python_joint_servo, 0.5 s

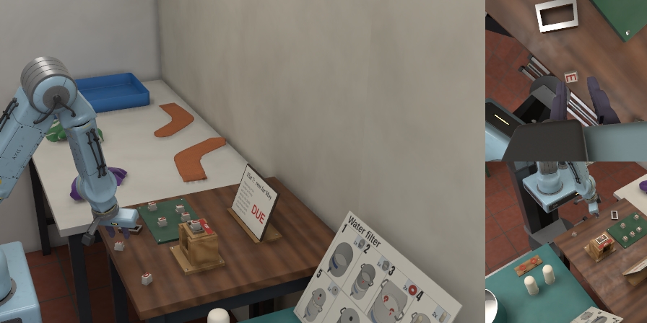R joints 23 29 33 143 -15 -4 -34, 411 82 55, 22 30 -93, 82 -58 1, 30. Torso joints 522. Base. Camera 96 -1497 991, 36 83 -42, 91 -41 -1
arm.servo_j([0.401, 0.510, 0.577, 2.501, -0.253, -0.064, -0.591])
arm.gripper.move(0.030)
torso.move(0.522)
base.move(0.000, 0.000, 0.000)

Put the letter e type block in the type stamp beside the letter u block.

arm.servo_j([0.380, 0.526, 0.557, 2.508, -0.249, -0.087, -0.591])
